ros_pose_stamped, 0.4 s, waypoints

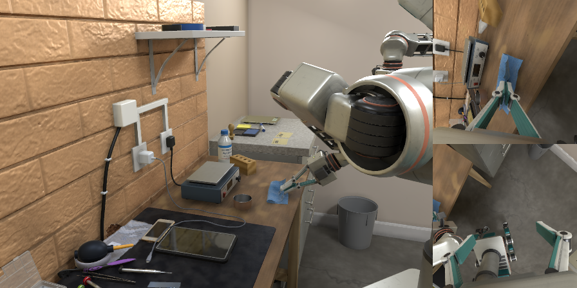R 486 -233 252, 0 0 -100, 0 -100 0, 144. L 560 153 23, 49 65 -57, -32 -47 -82, 2. Camera -417 860 560, 87 -39 -29, -42 -91 -3
right_pose: {position: {x: 0.4865, y: -0.2326, z: 0.2516}, orientation: {x: -1.000, y: 0.000, z: 0.001, w: 0.000}}
right_gripper: {position: 0.1439}
left_pose: {position: {x: 0.5596, y: 0.1532, z: 0.0234}, orientation: {x: -0.844, y: 0.271, z: -0.153, w: 0.436}}
left_gripper: {position: 0.0018}

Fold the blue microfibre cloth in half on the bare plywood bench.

right_pose: {position: {x: 0.4865, y: -0.2323, z: 0.2517}, orientation: {x: -1.000, y: 0.000, z: 0.000, w: 0.000}}
left_pose: {position: {x: 0.5594, y: 0.1534, z: 0.0235}, orientation: {x: -0.844, y: 0.271, z: -0.153, w: 0.437}}
left_gripper: {position: 0.0181}
